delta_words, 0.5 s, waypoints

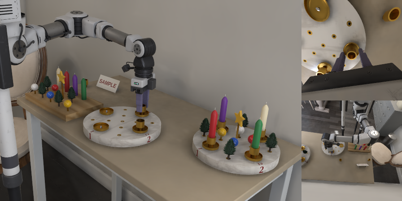R -7 510 1220, 1 100 -1, 42 0 91, 42. Base. Camera 575, 2 37 93, 100 -5 0

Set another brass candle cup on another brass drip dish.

R left 1 up 30 away 2 ccw 7 B500500500
